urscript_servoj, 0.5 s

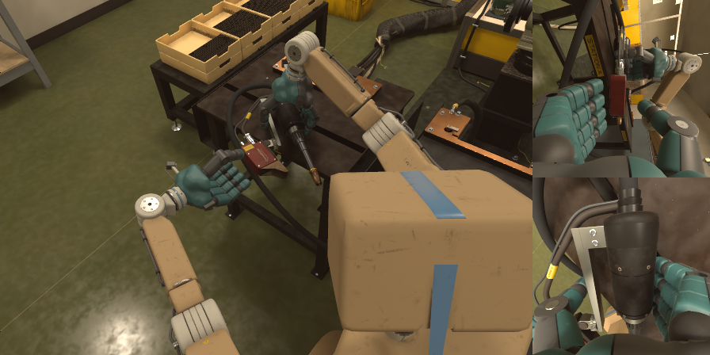R joints 52 57 70 56 -109 129, 650 -509 47, 16 10 -98, -62 -77 -18, 106, tips 0 -68 181, 43 64 184, 14 64 184, -14 64 184, -43 64 184. L joints 67 -6 44 84 -78 90, 635 -254 69, -16 -98 -13, -16 -11 98, 60, tips 0 44 180, 43 -42 184, 14 -42 184, -14 -42 184, -43 -42 184. Torso joints 244. Camera 95 208 856, 43 -47 -77, -78 -63 -5
servoj([0.9093, 0.9868, 1.2286, 0.9843, -1.8945, 2.2597]) # right
rq_move(82) # right
set_thumb([0.000, -0.068, 0.181]) # right
set_index([0.043, 0.064, 0.184]) # right
set_middle([0.014, 0.064, 0.184]) # right
set_ring([-0.014, 0.064, 0.184]) # right
set_little([-0.043, 0.064, 0.184]) # right
servoj([1.1641, -0.1093, 0.7651, 1.4661, -1.3572, 1.5731]) # left
rq_move(156) # left
set_thumb([0.000, 0.044, 0.180]) # left
set_index([0.043, -0.042, 0.184]) # left
set_middle([0.014, -0.042, 0.184]) # left
set_ring([-0.014, -0.042, 0.184]) # left
set_little([-0.043, -0.042, 0.184]) # left
set_torso([0.244])

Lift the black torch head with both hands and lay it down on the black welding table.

servoj([0.9241, 1.0037, 1.1835, 1.0139, -1.9146, 1.9844]) # right
rq_move(106) # right
set_thumb([0.000, -0.038, 0.180]) # right
set_index([0.043, 0.053, 0.184]) # right
set_middle([0.014, 0.053, 0.184]) # right
set_ring([-0.014, 0.053, 0.184]) # right
set_little([-0.043, 0.053, 0.184]) # right
servoj([1.1135, -0.0451, 0.8734, 1.4957, -1.4238, 1.6285]) # left
rq_move(154) # left
set_thumb([0.000, 0.045, 0.180]) # left
set_index([0.043, -0.043, 0.184]) # left
set_middle([0.014, -0.043, 0.184]) # left
set_ring([-0.014, -0.043, 0.184]) # left
set_little([-0.043, -0.043, 0.184]) # left
